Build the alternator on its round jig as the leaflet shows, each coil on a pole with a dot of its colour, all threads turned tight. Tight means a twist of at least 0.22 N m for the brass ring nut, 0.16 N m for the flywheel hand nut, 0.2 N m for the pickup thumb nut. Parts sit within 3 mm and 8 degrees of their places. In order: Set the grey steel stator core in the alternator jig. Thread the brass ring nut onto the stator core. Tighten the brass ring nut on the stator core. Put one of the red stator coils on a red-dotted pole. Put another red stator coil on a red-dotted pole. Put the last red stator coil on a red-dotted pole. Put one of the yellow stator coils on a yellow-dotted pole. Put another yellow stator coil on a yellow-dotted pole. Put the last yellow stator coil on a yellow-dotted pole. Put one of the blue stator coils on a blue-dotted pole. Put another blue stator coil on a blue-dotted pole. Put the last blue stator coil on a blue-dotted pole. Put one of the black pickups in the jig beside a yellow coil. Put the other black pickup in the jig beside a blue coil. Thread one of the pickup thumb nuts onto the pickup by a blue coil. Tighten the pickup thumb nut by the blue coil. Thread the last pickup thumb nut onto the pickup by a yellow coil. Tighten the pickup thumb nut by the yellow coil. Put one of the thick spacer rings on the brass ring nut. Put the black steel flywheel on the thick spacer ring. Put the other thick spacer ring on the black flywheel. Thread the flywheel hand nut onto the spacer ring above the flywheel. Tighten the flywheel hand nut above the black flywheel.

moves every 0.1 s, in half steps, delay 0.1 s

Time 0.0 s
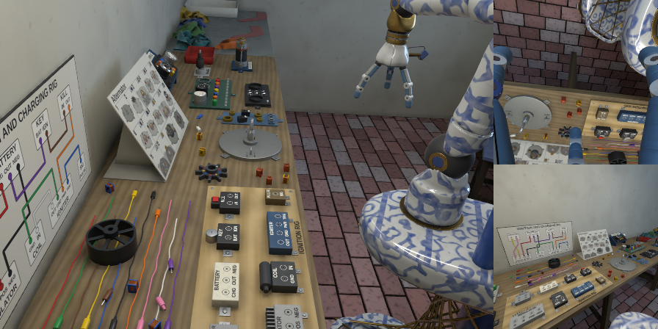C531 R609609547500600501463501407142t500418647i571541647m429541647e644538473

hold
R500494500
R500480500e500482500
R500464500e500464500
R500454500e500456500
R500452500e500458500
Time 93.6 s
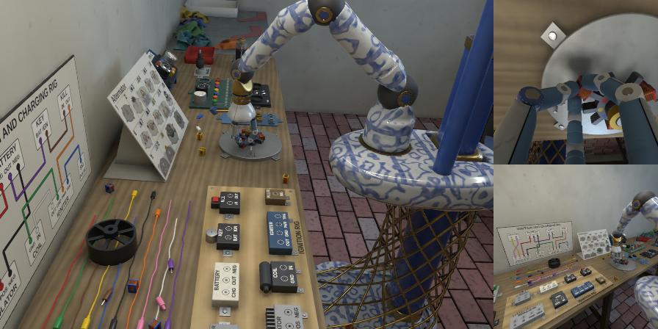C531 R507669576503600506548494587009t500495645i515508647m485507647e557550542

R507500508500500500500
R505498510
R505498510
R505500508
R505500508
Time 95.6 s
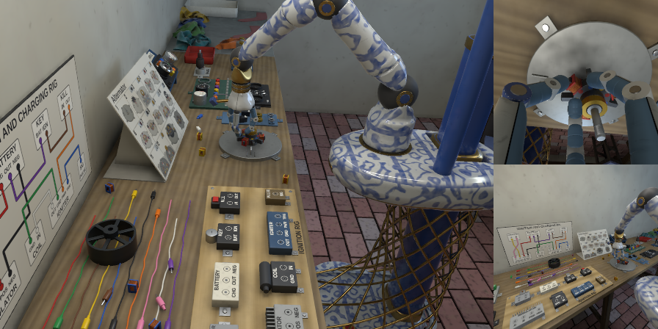C531 R505661583502600505523495597027t500481647i520511647m480511647e560547547

R438488534496400496500
R442492530496400498500
R444494530494400498500
R442494530494398500500
R442494532496400500500
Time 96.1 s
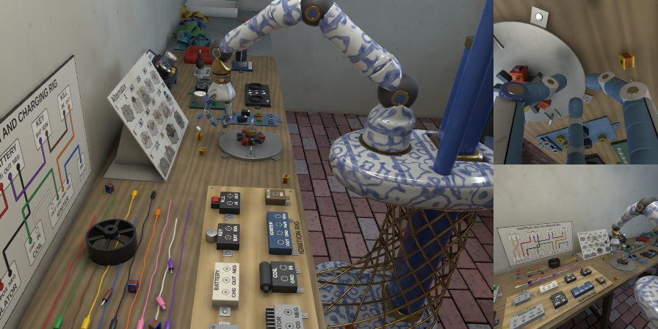C531 R489659592502600503436499577026t500479647i518510647m481511647e554555560

R438494532496400500500
R436498532496402500500
R444510530496416502500
R453518523498434502500
R473514514500462502500
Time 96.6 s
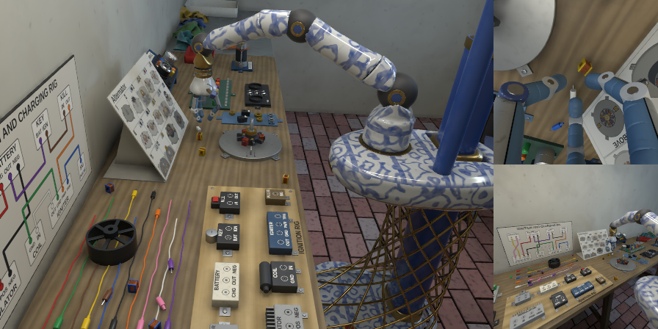C531 R473659600500600500400500503026t500479647i518510647m481511647e547570573

hold
hold
hold
R505518492500518500500t500497500i502501500m499501500
R513536485500534500500t500496500i503502500m497502500
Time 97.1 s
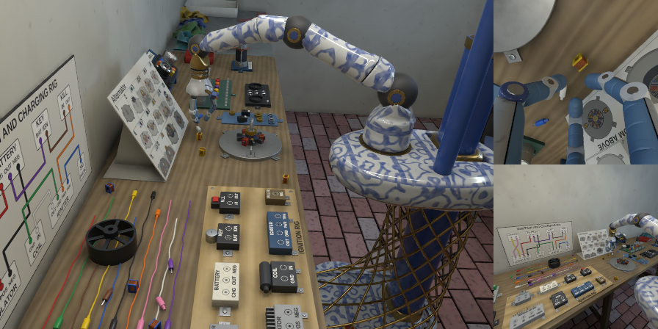C531 R471661601500600500400500494026t500479647i518510647m481511647e545576575

R515546485500536500500t500496500
R511548487500530502500
R506544494500518502500
R502532498
R500518500
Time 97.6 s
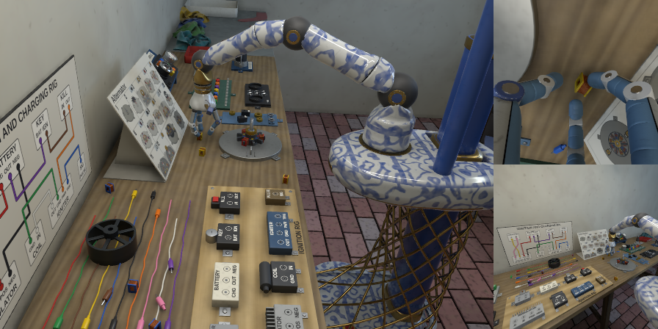C531 R474673598499600500402499519034t500475647i521512647m478513647e545576572

hold
hold
Ri500500499
Rt500508501i494496500m506496500
Rt500507502
Rt500507501i494497500m506496500
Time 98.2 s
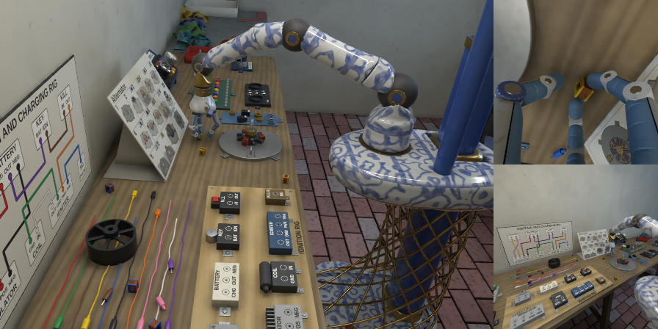C531 R474674598499600500402499518028t500479647i519511647m481511647e544577573

Rt500511498i496498499m505497499
Rt500512497i495498499m505498499
Rt500511497i493497498m508497498
Ri491497497m509497497
Ri490497497m511497497
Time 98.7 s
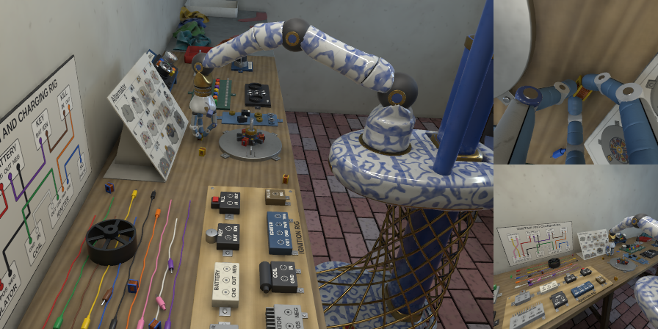C531 R474674598499600500402499518011t500494645i516508647m485508648e544577573

Rt500502499i488498496m512498496
Rt500504498i487498495m513498494
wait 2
R502476500
R506450500498498500500
R522430503498492500500
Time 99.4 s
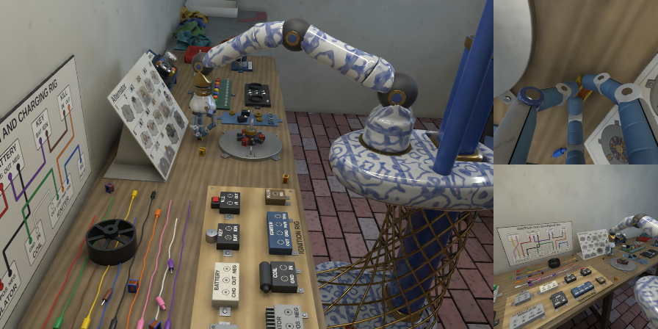C531 R474673598499600500402499518009t500495645i515508648m485508647e545576572

R542424505500484500500
R571432509500474500500
R595442512500466500500
R607458515498460500500
R613468514498458498500
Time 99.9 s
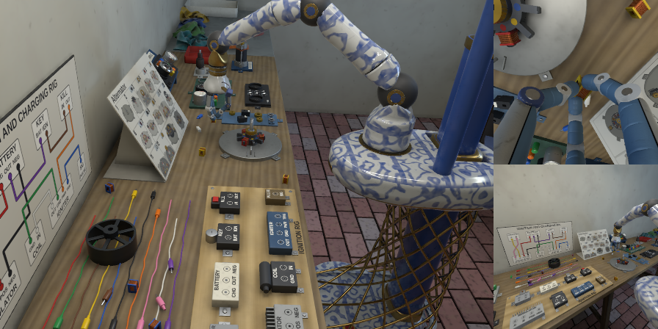C531 R488655600498600500400498500009t500496645i515508648m485508647e557555573

R617472514498456498500
R617474514500456500500
R615484514500456500500
R613498514498456498500
R589534512498460498500
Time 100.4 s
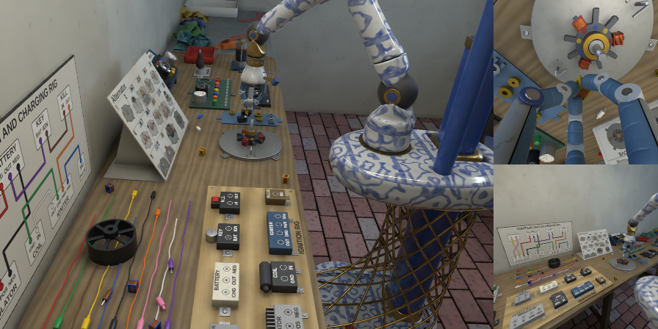C531 R518648603497600499408497461009t500496645i515508648m485508647e580537574

R559568506500466500500
R526582502500474500500
R504574498500482500500
R496560494500490500500
R493544492
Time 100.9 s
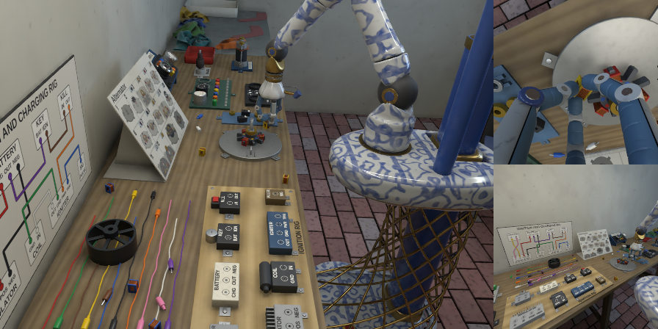C531 R532663604497600498423496437009t500496645i515508648m485508647e581539580

R496524494
hold
hold
R500498502
hold
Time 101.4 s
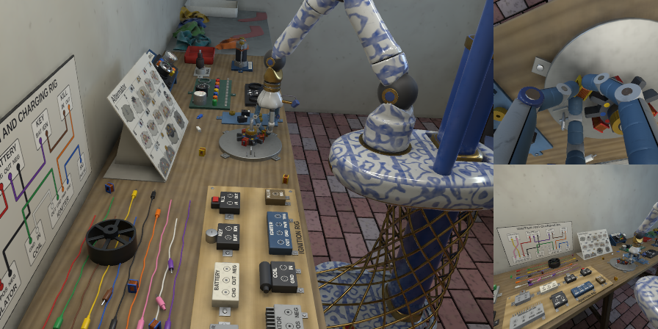C531 R531669603497600498424496436009t500496645i515508648m485508647e577542581

R496498500498498502500
R492496501496498504500
R490496499
R492498495
R493500492
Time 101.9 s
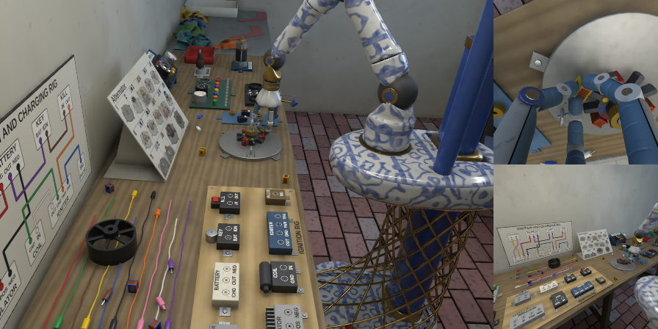C531 R529669603495600496424494435009t500496645i515508648m485508647e578542583

R493500492
R491500493
R491500493
hold
R500498500
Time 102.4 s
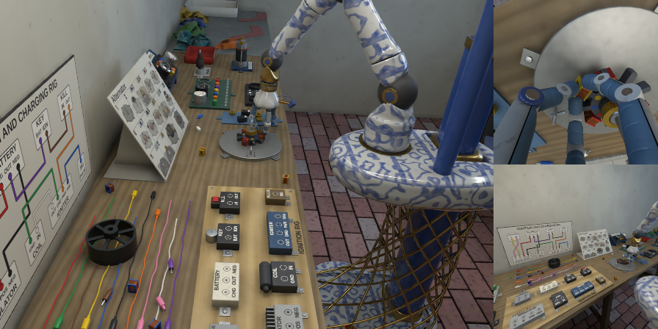C531 R527669601495600496424494435009t500496645i515508648m485508647e577543582

hold
hold
Rt500501500i498500499m501500499
R498498498t500501500i499500500m501500500
R498496498t500499500i500501500m501500500
R500494500i500501500m500500499
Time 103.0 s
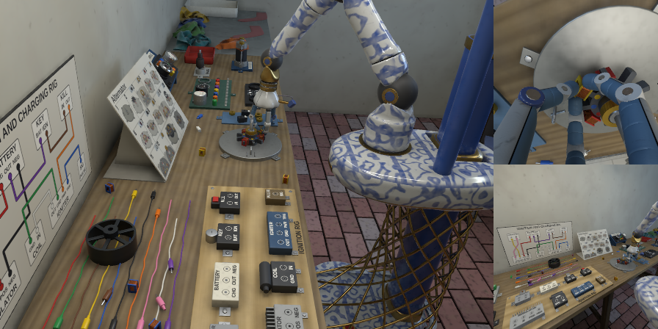C531 R527669601495600496424494435011t500495645i516508648m484509648e577543581

R502490502t500498500i501501500m499500500
R504488502498498502500t500497500i502501499m498501499
R504492502491498511500t500493500i504502499m496503500
R502496502483500519500t500488501i504503499m496503499
R498500498479500521500t500489501i501501499m498502499
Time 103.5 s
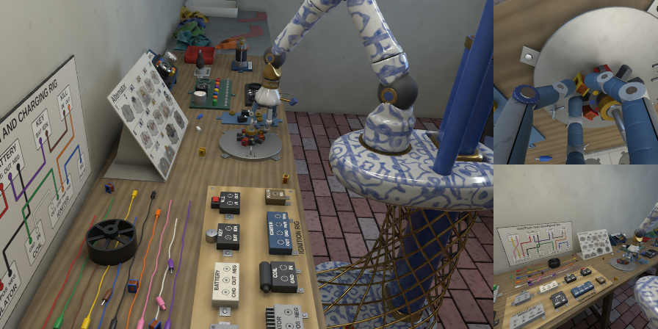C531 R527667601490599492425487435019t500490645i519510647m481510647e580541583

R489502491479500521500t500492501i499500499m501500499
R487502489487500515500t500496501m502499500
R489500491
R491498491498500502500i499500500
R491500493
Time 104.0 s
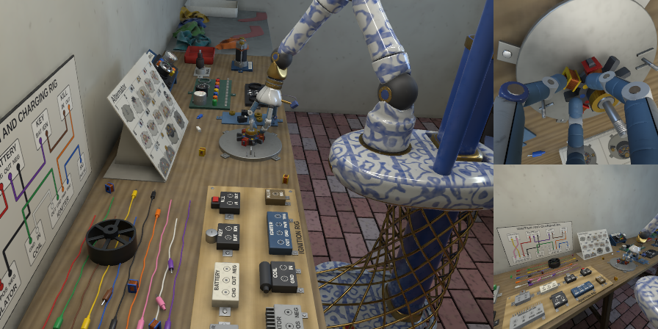C531 R525666599478596481428471437026t500479647i519511646m482511647e587543592

R491500493
R491500493
R494498494
R498494500
R500474502502498500500
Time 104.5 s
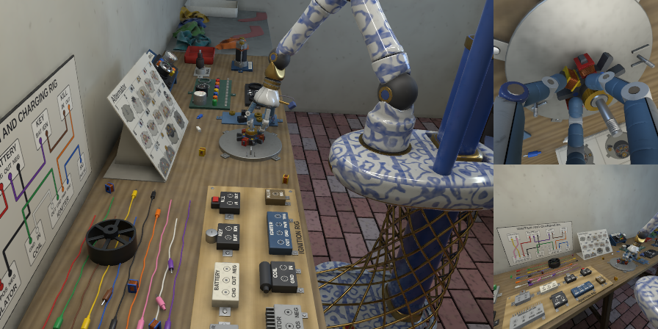C531 R523666597477595481428470437026t500479647i518511647m482510647e586543592

R502452500502496500500
R502428500504492498500
R498416500508486497500
R475416488510480495500
R450428473512474495500
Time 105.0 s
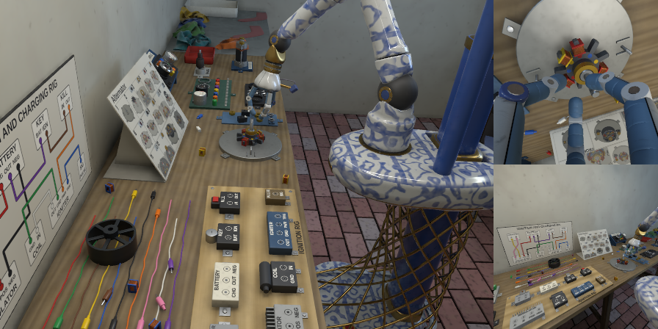C531 R522650597480597484433474430026t500479647i518511647m482510647e591536584

R423464461514472493500
R407500452514470493500
R398526449514468493500
R400534449514468493500
R400536449512470493500
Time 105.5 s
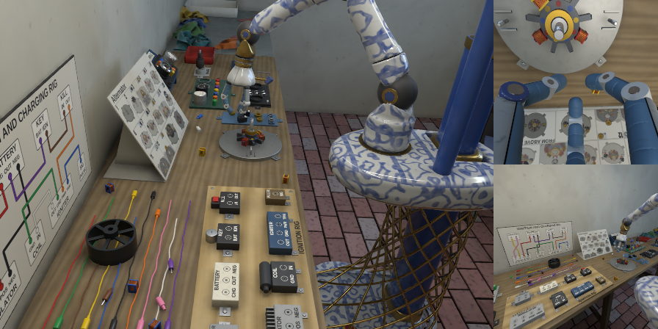C531 R500646586490599491453488412026t500479647i518511647m482510647e578540578

R402538448512472493500
R409538452510476493500
R419536455508478495500
R436538466506484498500
R454536477504490500500
